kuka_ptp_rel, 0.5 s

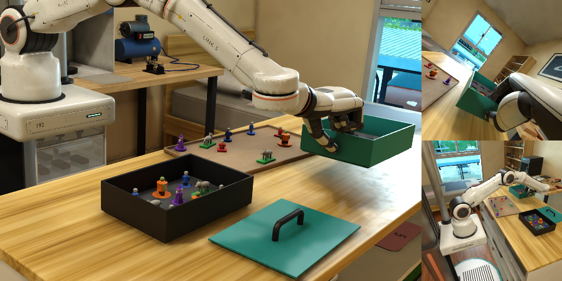R joints -9 62 58 -81 -77 87, 773 353 955, 8 50 -86, 11 85 51, 2, tips 21 53 176, 33 75 177, 9 78 177, -14 58 82, -30 58 74. Torso joints 559. Base. Camera 1320 -712 1314, -63 72 -31, 74 67 6

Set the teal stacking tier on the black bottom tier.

PTP_REL {A1 9.03, A2 -8.65, A3 14.02, A4 0.61, A5 -7.73, A6 -4.61}
GRIP(0.0)
SET_thumb({thumb_x 0.3, thumb_y 0.9, thumb_z 0.6})
SET_ring({ring_x 0.3, ring_y 1.9, ring_z -1.9})
SET_little({little_x -0.5, little_y 0.5, little_z -1.5})
